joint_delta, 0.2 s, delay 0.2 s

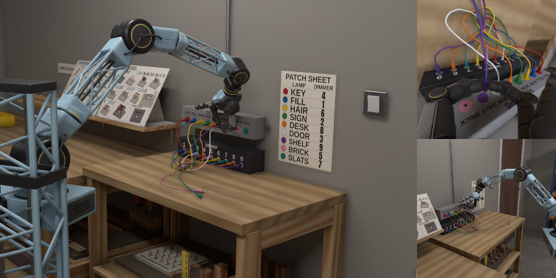R joints 22 40 -11 72 42 66 -107, 865 -269 184, 37 38 -85, 38 77 51, 4, tips 0 -17 157, 30 127 155, 0 11 160, -30 126 155. Torso joints 409. Base. Camera -1297 -1089 573, 91 37 -19, 38 -93 1

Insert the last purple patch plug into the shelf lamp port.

R502504502496503499498496t500522484i500502498m500466472r500500500 B500500500
